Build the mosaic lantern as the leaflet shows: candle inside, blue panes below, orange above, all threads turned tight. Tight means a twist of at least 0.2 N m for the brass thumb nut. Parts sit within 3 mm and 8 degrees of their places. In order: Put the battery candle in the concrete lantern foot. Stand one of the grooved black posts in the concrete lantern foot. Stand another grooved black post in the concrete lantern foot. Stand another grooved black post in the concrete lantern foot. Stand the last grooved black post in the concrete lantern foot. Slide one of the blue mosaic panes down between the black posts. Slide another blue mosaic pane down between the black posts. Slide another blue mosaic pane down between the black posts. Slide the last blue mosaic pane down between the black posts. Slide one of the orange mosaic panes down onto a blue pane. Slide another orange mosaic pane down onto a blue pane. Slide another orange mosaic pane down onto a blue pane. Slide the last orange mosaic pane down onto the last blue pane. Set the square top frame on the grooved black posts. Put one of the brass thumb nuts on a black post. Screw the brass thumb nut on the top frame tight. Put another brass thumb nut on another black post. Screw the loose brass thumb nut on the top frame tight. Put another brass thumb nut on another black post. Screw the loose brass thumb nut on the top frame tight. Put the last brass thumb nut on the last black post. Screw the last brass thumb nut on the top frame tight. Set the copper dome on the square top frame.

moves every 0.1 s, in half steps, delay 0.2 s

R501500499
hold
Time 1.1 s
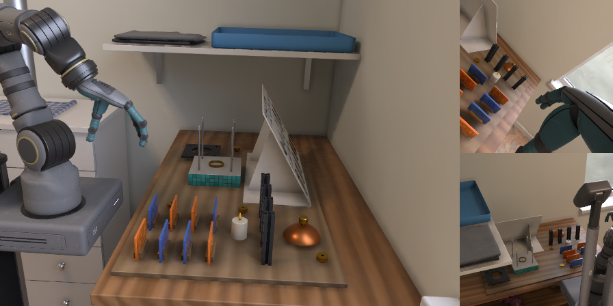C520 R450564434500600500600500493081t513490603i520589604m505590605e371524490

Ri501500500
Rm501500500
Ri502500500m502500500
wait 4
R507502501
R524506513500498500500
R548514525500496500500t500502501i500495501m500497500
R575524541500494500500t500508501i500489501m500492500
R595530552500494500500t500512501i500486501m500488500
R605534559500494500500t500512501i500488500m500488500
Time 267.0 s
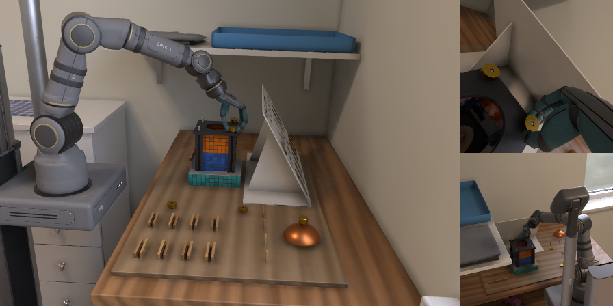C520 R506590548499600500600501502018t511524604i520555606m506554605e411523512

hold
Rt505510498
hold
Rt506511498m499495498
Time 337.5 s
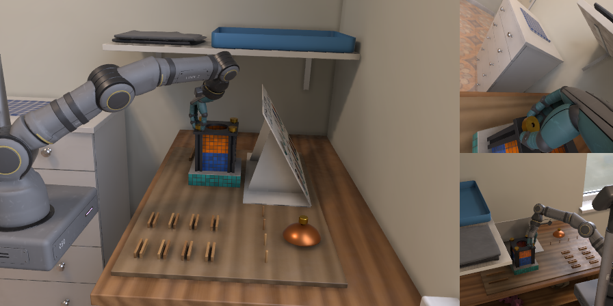C520 R481590549500600500442500581020t513521604i520553606m505555606e435551485

R500498497500518500500t501509498i499495499m500495498
R500498497500544500500m500494498
R500496497500576500500t500510498
R499498499500602500500
R500498497500616500500t501511497
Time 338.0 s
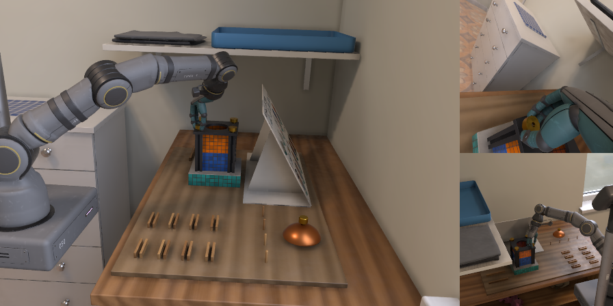C520 R481590549500600499451501587019t513523604i520554606m505554605e433547482

R500498497501620499500
R500498497501618499500
R500498497499618499500
R500498497499614499500
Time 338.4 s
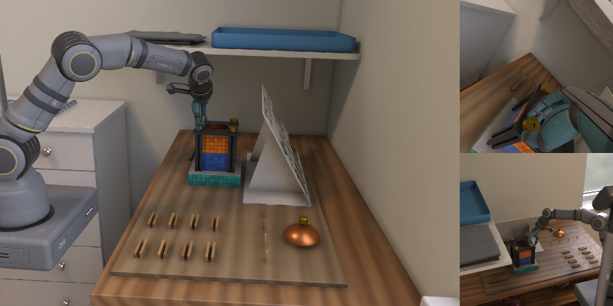C520 R481590549499600499519501598018t513523604i520553606m505555605e418531476

R500498497499612499500
R500498497500612497500
R500498497499616499500
R500498497499620499500
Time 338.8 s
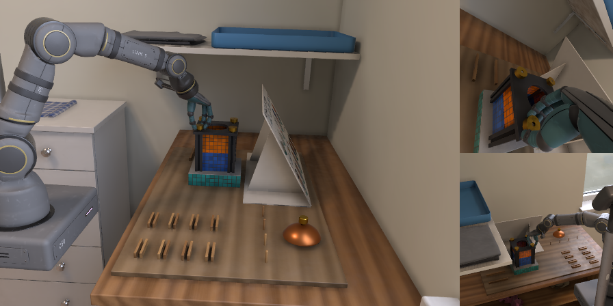C520 R481590549499600500580501560018t513524604i520554606m505555606e404525481

R500498497497622497500t501509498i499493498m500492497
R500498497497622497500
R500498497496622499500
R499498499497614500500
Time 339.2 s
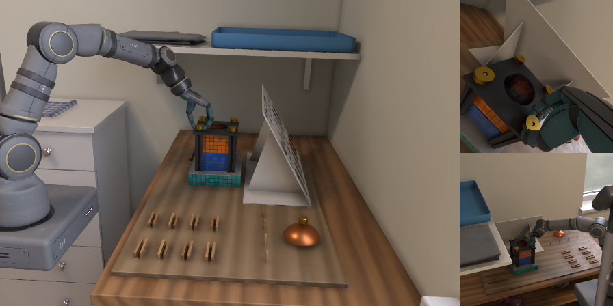C520 R481590549499600501599501488018t514524604i520554606m505555606e402528492

R499498499499596499500
R497498497499568499500t500506499i500497499m500497499
Rt500501500i500499500m500499500
R499498499499496501500t500499500i500501500m500501500
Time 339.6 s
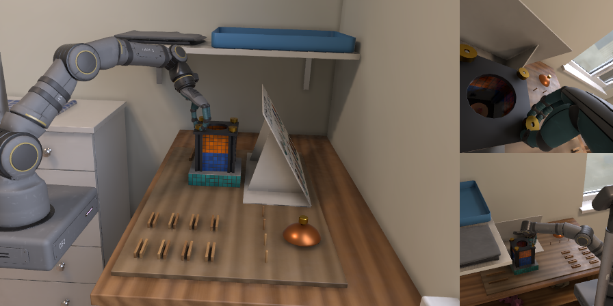C520 R481590549500600500566500425018t514523604i520553606m506554605e410542507

R499498499500462500500t500498500i499502500m500501500
R500498497500432500500t500498500i499502500m500502500
R500498497501406501500t500497500i500503500m500503500
R500498497501390501500t500495500i500507500m500506500
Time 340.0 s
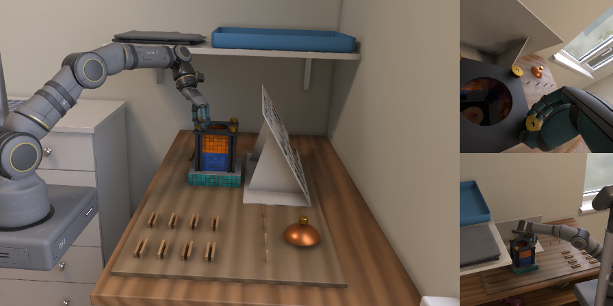C520 R481590549500600500561500421022t514521605i520555606m506556606e411544509

R499498499501382501500t499496500i500506500
R499500499501380499500t499498500i500503500
R499500499503380500500
R500500497503382500500
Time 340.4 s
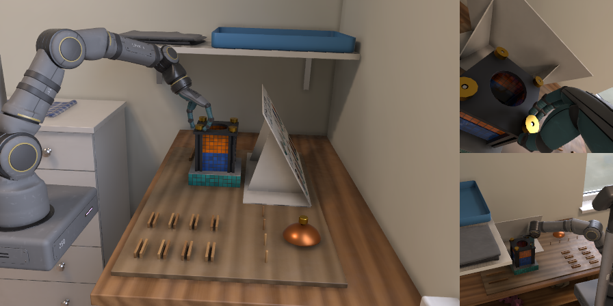C520 R481590549499600500597501476031t514517605i520561606m506561606e403530495

R503498497501386501500
R503498497501390499500
R504496499503390500500
R504496499501386501500
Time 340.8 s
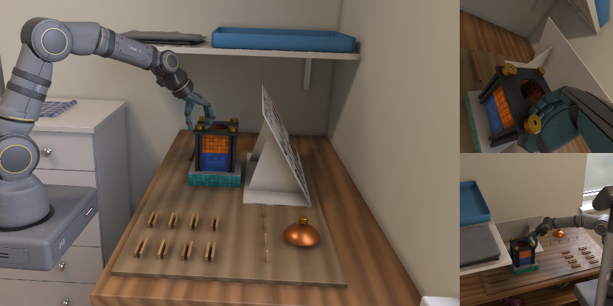C520 R480590549499600499587501550033t513517605i520562606m506562606e402525483

R504496499503382503500
R503498500503380503500
R501498499504380504500
R501498499503384503500t500505500i500494500m499495500
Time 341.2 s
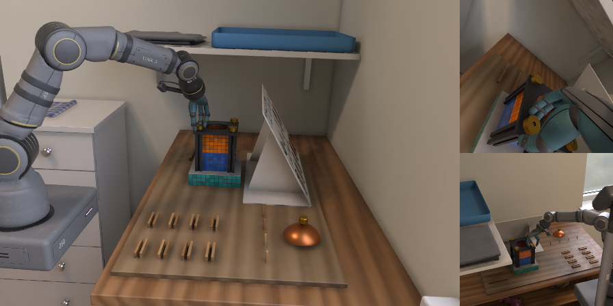C520 R480590549501600498532502595033t513517605i520561606m506562606e414528477

R501500496503402503500t500506500i500493500m499494500
R500500497501424501500t500506500i500493500m500494500
R500500497499454501500t500505499i500493499m500494499
R499500499499478501500t500502500i500492499m500494499
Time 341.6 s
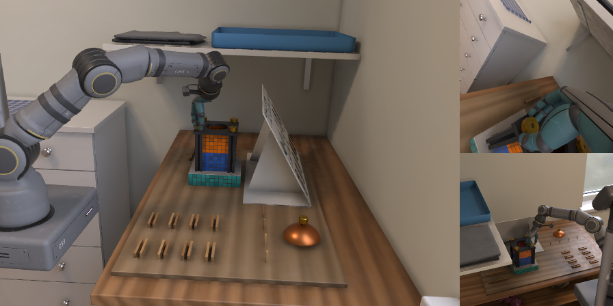C520 R481589549500600500460500592026t513520605i520557606m505559606e431543480

Rt499501499i500498499m500499499
Rt500505499i499497499m500498499
Rt500510497i499496498m500497498
Rt500512497i499494498m500495498
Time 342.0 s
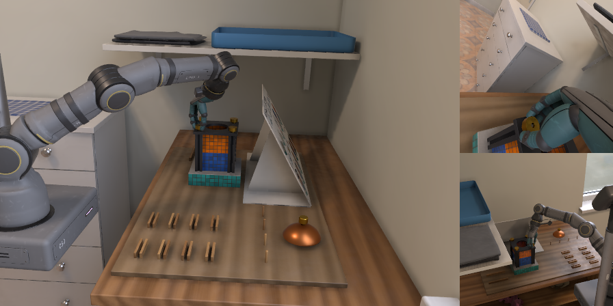C520 R480590549500600500442500581020t513521605i521552606m505554606e435551485

hold
R501498499501506499500
R501498499501528499500
R501498499500556500500
R500498497500588500500
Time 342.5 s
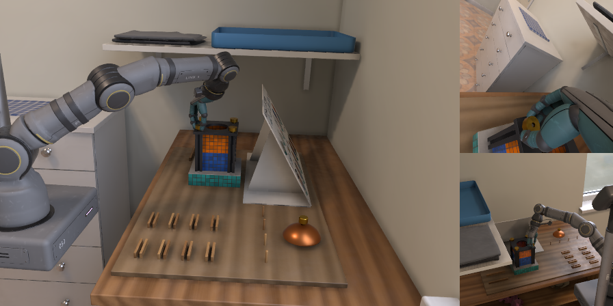C520 R481590549500600500444500583018t513523604i521552605m505554605e435551485

R500498497500608500500e414404465
R500498497500618500500
R501498499500620500500
R501498496500620497500
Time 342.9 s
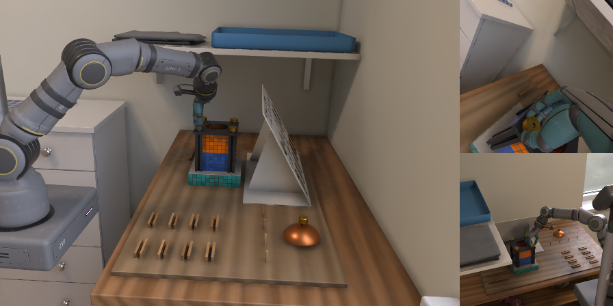C520 R480590549500600499497501600018t512523604i521552605m506555605e425536477

R501498496500616497500t503510498
R501498496499614499500
R500500497500612500500
R500498497499614499500
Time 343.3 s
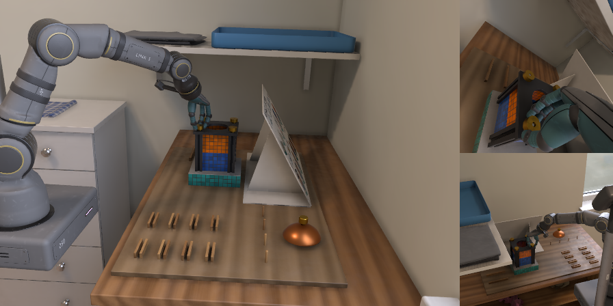C520 R480590549499600500567501574018t513524604i521553605m506556605e407526479

R500498497499616499500
R501498496497620497500i498492498m499492498
R501498496497622497500
R500498497496622499500
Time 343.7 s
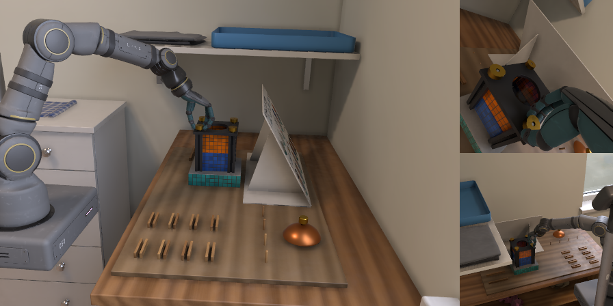C520 R481590549498600501600502510018t514524604i521554605m506556605e401525487

R500498497496622499500
R499498499497608500500t499510497m500495498
R497498497499588499500t499509497i499495498m500496498
R497500497499552499500t500504499i500498499m500498499
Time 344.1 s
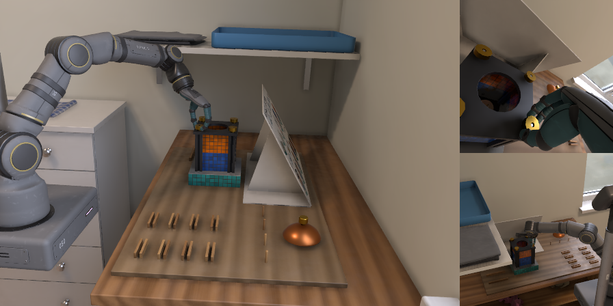C520 R481590549500600500577500436018t515523605i520553606m505554605e406535502

R497500497500520500500t501500500i500501500m499500500
R497498497500482500500t501499500i500501500m500501500
R499498499500450500500t500498500i500502500m500502500
R500498497500420500500t500497500i500502500m500502500
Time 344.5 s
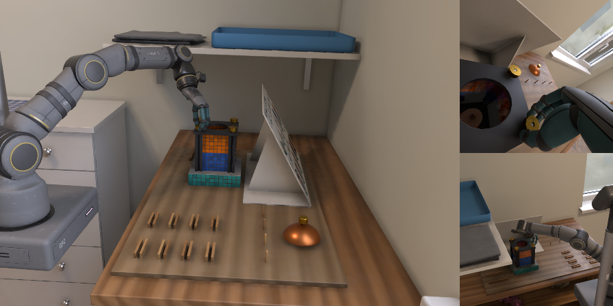C520 R481590549500600500555500416020t515522605i521554606m505555606e412547511

R500500497500398500500t500495500i500505500m500505500
R499500499500384500500t499494500i499507500m500505500
R499498499501380501500t498497500i499505500
R500498497501380501500
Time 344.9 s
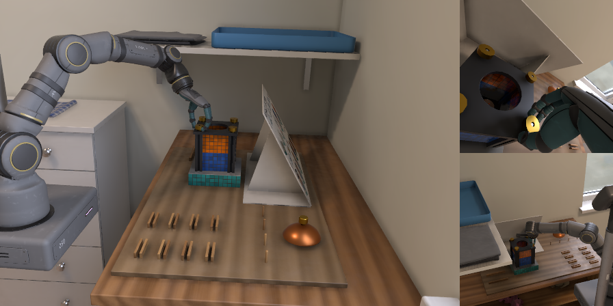C520 R481590549500600500590500455027t515518605i521558606m505559606e405535502

R500498497501382501500t499501500
R500498497503384500500
R503498497503388500500
R504498499503388500500m501500500
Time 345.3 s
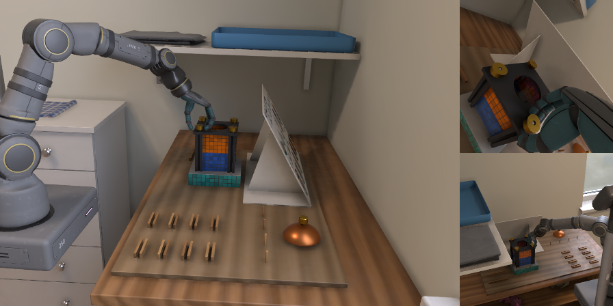C520 R480590549499600499595501531033t513517605i520562606m505561606e401525487

R504498499501386501500
R503498500503382503500t499500500
R503496500503380503500
R503496500504378501500
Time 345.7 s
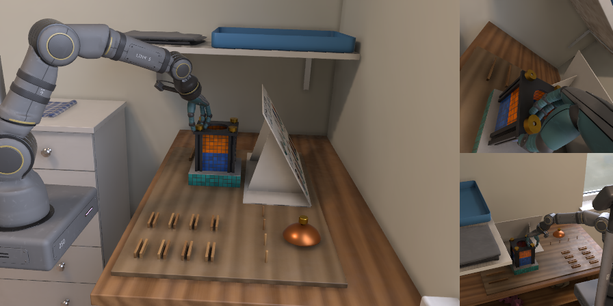C520 R480590549500600498550502586032t513517605i520562606m506561606e408526479

R501496499503378503500t500501500i500499500m500499500
R501500496503392503500t500505500i500494500m500494500
R501500496503412503500
R501500496501440501500t500505500i500494500m500494500
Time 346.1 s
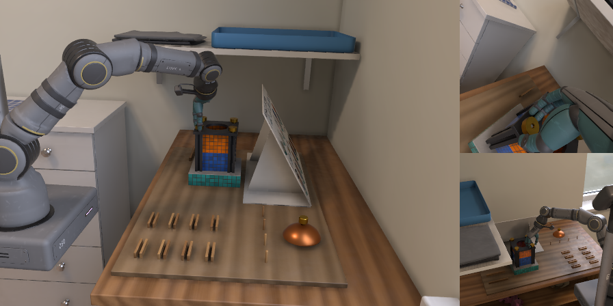C520 R480589549501600499475501597031t513517605i520561606m506561606e425537477

R499500499500468500500t500504500i500494500m500494500
R499500499499488501500t500504500i500494500m500499500
Rt500501499i500498499m500498499
Rt500505499i500498499m499497499
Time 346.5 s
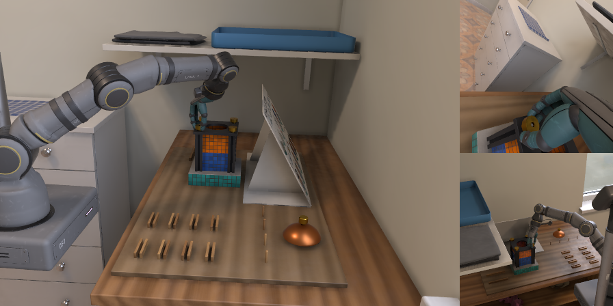C520 R481590549500600500443500582020t513522605i520554606m506555606e434550484

Rt501510497i499496498m499494497
Rt501512497i499495498
hold
R500498497501516499500i499495499m500494498
R500498497501542499500
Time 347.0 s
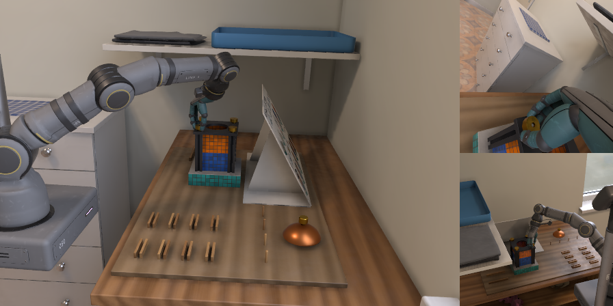C520 R481590549500600500442500582018t513523604i520553605m505554605e435551485

R499496499500572500500
R500498500500598500500
R500498497500614500500
R500498497500620500500
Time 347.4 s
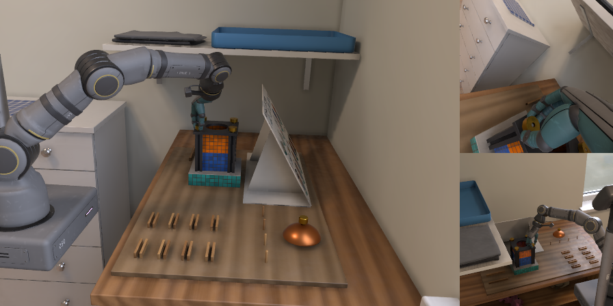C520 R481590549500600500470500595018t513523604i520553605m505554605e430543480

R501500496500620500500
R501500496499618499500
R500500497499614499500
R500500497499612499500
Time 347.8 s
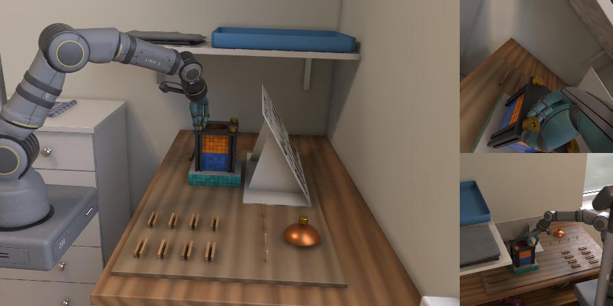C520 R481590549499600500545501589018t512523604i520553606m505555605e413528477

R500498497499612499500
R500498497499616499500
R500498497497618497500
R500498497497622497500
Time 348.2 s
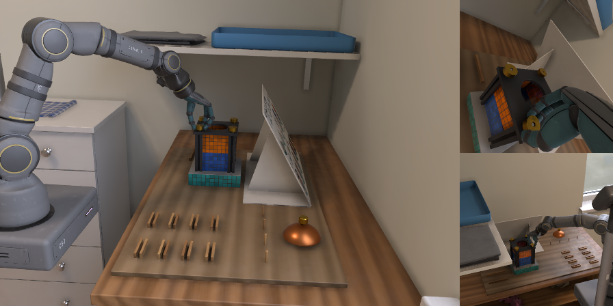C520 R481590549498600500593501537018t513524604i520554606m505555606e402525483

R500498497497622497500
R500498497497622497500
R500498497497614500500
R499498496497598500500
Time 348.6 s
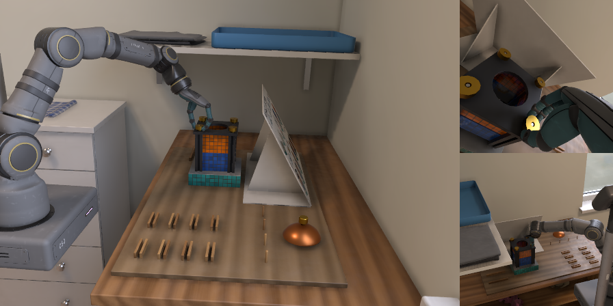C520 R481590549499600501592501461018t514524604i520554606m505555606e403530496

R497498497499572499500t500506499i499496499m500496499
R497500497t500501500i500499500m500499500
R497500497500502500500t500499500i500501500m500501500
R497498497501466501500t500499500i500502500m500502500
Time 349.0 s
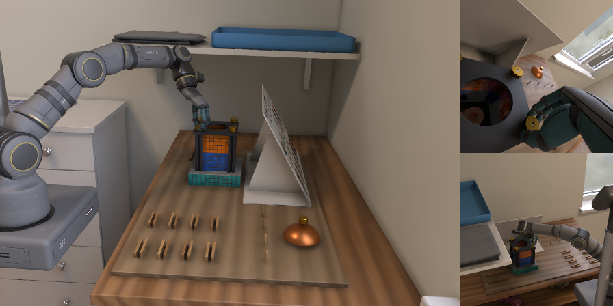C520 R481590549500600500555500417019t513523604i520554606m505555606e411545510

R499498499500434503500t500498500i500503500m500502500
R500498497500406500500t500498500i500503500m500503500
R500500497500390500500t500494500i500507500m500506500
R500500497500382500500t499496500i500505500
